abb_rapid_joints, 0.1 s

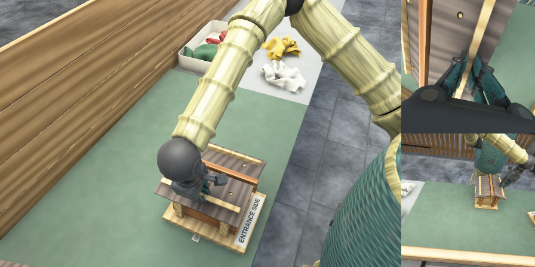R joints 123 5 71 113 -64 -85 -94, 510 136 208, 6 -33 -94, -18 93 -34, 14. Torso joints 613. Base. Camera 231 499 880, 42 -57 -70, -81 -59 -1
MoveAbsJ [122.9,4.9,71.1,112.9,-64.2,-84.7,-93.9], vmax, fine, tool0;
g_MoveTo 13.6;
Set_torso [612.7];
Set_base [0.0,0.0,0.0];

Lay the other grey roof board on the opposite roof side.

MoveAbsJ [122.9,4.8,71.0,112.9,-64.3,-84.7,-94.0], vmax, fine, tool0;
g_MoveTo 0.0;
Set_base [0.2,0.0,0.0];
